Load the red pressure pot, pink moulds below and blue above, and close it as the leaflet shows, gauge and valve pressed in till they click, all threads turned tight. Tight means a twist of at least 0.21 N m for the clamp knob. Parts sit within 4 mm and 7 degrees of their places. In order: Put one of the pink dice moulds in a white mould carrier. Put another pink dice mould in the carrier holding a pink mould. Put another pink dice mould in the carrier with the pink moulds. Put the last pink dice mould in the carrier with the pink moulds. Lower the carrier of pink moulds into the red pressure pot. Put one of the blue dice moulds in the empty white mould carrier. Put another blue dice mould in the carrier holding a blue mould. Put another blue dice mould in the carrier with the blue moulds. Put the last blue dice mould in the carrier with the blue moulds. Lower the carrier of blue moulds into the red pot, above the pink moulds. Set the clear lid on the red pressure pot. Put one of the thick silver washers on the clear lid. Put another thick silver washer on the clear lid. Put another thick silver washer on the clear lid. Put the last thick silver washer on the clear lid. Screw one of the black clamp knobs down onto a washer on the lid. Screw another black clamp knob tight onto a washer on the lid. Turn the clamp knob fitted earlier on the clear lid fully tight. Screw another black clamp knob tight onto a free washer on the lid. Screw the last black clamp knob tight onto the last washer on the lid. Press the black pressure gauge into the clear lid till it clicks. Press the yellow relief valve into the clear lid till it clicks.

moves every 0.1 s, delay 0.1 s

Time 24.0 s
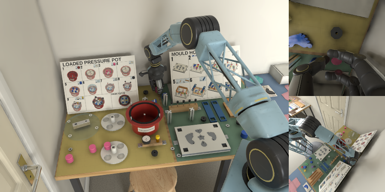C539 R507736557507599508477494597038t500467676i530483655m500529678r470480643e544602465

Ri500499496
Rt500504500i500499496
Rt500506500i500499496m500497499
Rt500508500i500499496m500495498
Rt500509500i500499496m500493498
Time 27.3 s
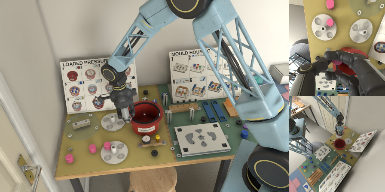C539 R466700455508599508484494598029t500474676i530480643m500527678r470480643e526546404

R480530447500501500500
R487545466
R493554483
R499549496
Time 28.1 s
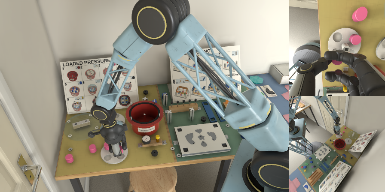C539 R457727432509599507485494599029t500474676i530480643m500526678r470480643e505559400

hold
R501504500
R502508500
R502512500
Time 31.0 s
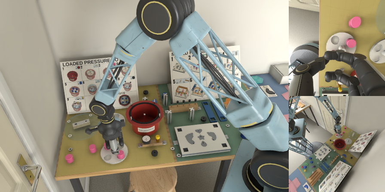C539 R450720436502600507473494596044t500465676i530480643m500533678r470480643e510557404

R454494526496480507500
R457496524497481507500
R468496518497485506500
R477498513498490505500
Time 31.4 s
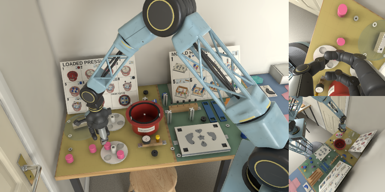C539 R432718446492600502450495586044t500465676i530480643m500533678r470480643e512564418

R488499507499495503500
hold
hold
hold
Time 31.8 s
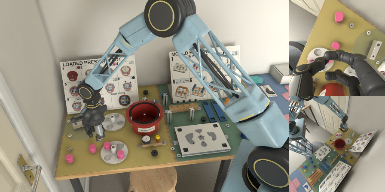C539 R429717447490599501446494584044t500465676i530480643m500533678r470480643e513566420

R493512495
R486524489
R484533488
R487533491
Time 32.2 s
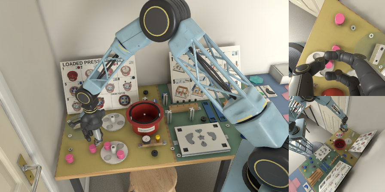C539 R425724445490599500446494584044t500465676i530480643m500533678r470480643e509569420

R494530495
R497525498
R500515500
hold
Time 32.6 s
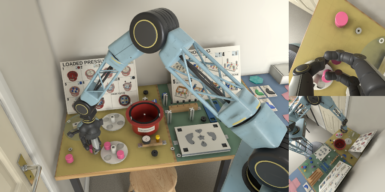C539 R423736443490599500446494584044t500465676i530480643m500533678r470480643e501579421

hold
hold
Rt500508500m500492500
hold
hold
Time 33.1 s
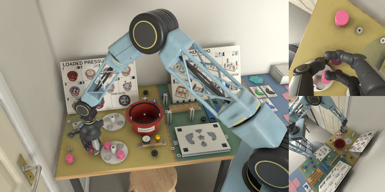C539 R423736443490599501446494584042t500466676i530480643m500531678r470480643e501579421

hold
Rt500504500m500497500
Rt500506500m500495500
Rt500507500m500494500
Rt500508499m500492499
Rt500508498m500490498
Rt500507497m500489497
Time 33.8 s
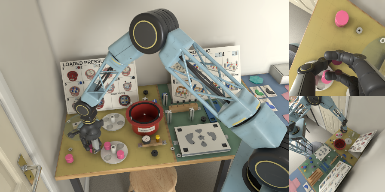C539 R423736443489599501446494584029t500474677i530480643m500527679r470480643e502579421

hold
hold
R500484500e509491502
R503467500e517479500
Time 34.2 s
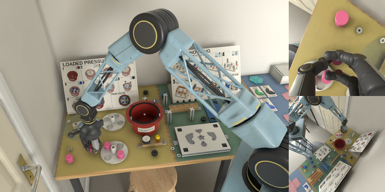C539 R423736443490599501446494584029t500474676i530480643m500526679r470480643e503578421

R515454503500499500500e528467498
R530453505500497500500e536461498
R549465508499496500500e542462502
R561482509499496500500e543469507
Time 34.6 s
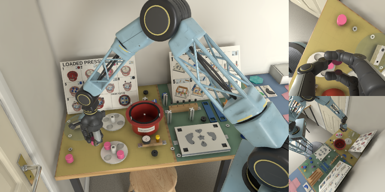C539 R429720444489599501445493583029t500474676i530480643m500526679r470480643e512567420

R562504509499496500500
R552520508499496499500
R532528505
R513528502500499499500
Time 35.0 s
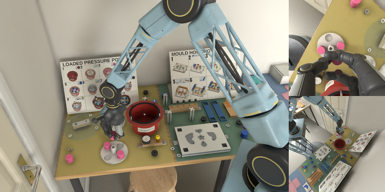C539 R453719447489599500440493580029t500474676i530480643m500526679r470480643e526558424

R502518500
hold
hold
hold
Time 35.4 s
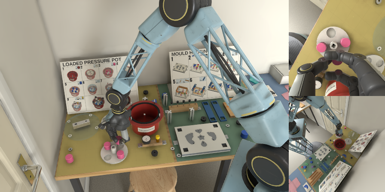C539 R456727448489599500439494579029t500474676i530480643m500526679r470480643e524562426

R501504499
R503508499
R503512499
R501512500
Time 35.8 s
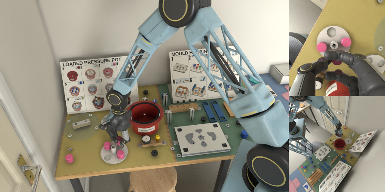C539 R457728448489599500439494579029t500474676i530480643m500526679r470480643e523563426

R500510500
R500508500
R500508500
R500508500
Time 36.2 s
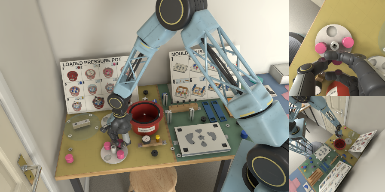C539 R457733447489599500439494579029t500474676i530480643m500526679r470480643e521565428

R500505500
hold
hold
Rt500489500m500505500
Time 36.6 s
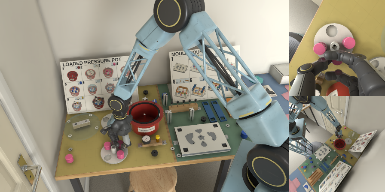C539 R457735447489599500439494579029t500474676i530480643m500526679r470480643e520567428

Rt500487499m500509500
Rt500487499
Rm500505500
Rt500499500m500500499
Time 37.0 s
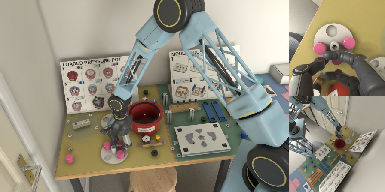C539 R457735447489599500439494579048t500463675i530480643m500534679r470480643e520567428

Rt500503501m500498499
hold
hold
Rt500502500
hold
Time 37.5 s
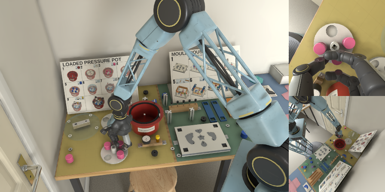C539 R457735447489599500439494579045t500464676i530480643m500533678r470480643e520567428

hold
R500486500
R498471499500498500500
R489457497500491500500
R479456493501482499500
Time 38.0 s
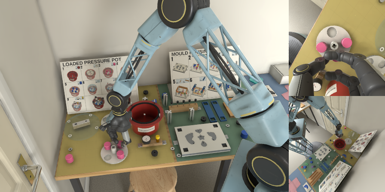C539 R456727447489599500437494578044t500465676i530480643m500533678r470480643e523563426

R464467489502471498500
R454483485503462497500e489513506
R448494484503458497500
R448498485504457498500
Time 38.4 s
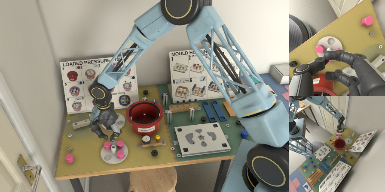C539 R438715442493600499406494535044t500465676i530480643m500533678r470480643e522564426

R449497483504457500500
R449497483504457501500
R449498484504457501500
R450498484504458502500
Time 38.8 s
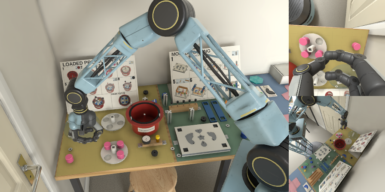C539 R419714436494600501402494480044t500465676i530480643m500533678r470480643e515571428

R452498484503460503500e481528506
R457499486503464503500e483528506
R470507491502474502500
R483514494501485502500
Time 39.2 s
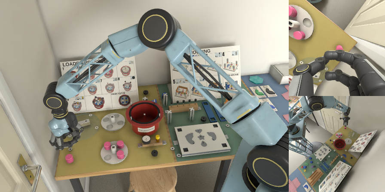C539 R399714430491600501430494429044t500465676i530480643m500533678r470480643e505586431

R493511497501494502500
R498504499
hold
R501500500500500500500
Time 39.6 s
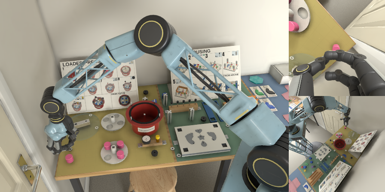C539 R397717429489599501434494425044t500465676i530480643m500533678r470480643e503588431

hold
hold
R500513499
R500526499
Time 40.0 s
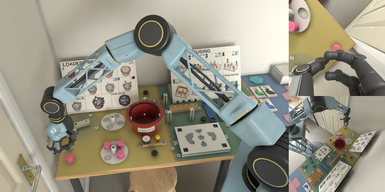C539 R397717429489599501434494425044t500465676i530480643m500533678r470480643e503588431

R500534499
R501533500
R501528499
R500523499
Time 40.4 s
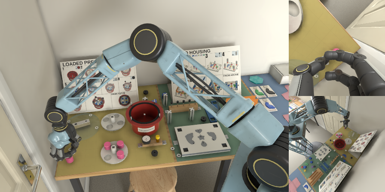C539 R397732429490599501434494425044t500465676i530480643m500533678r470480643e498597431

R500513500
R501505500
hold
hold
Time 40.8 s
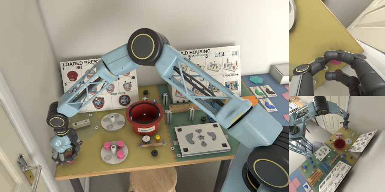C539 R397736429490599501434494425044t500465676i530480643m500533678r470480643e497599431

hold
Rt500508500m500492500
hold
Rt500507500
hold
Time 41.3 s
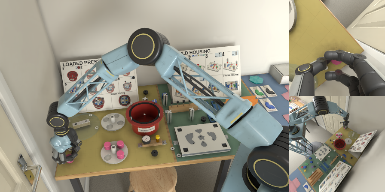C539 R397736429490599501434494425032t500471676i530480643m500527678r470480643e497598431

Rt500503500m500497500
Rt500505499m500495499
Rt500506499m500494498
Rt500507499m500493498
Rt500507498m500491497
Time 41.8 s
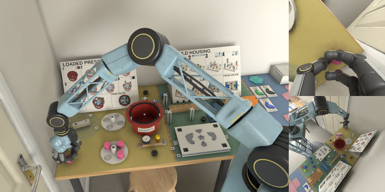C539 R397736429489599501434494425029t500473676i530480643m500526679r470480643e497598431

Rt500507498m500490497
hold
hold
R500485500e506493503
R502468500500501500500
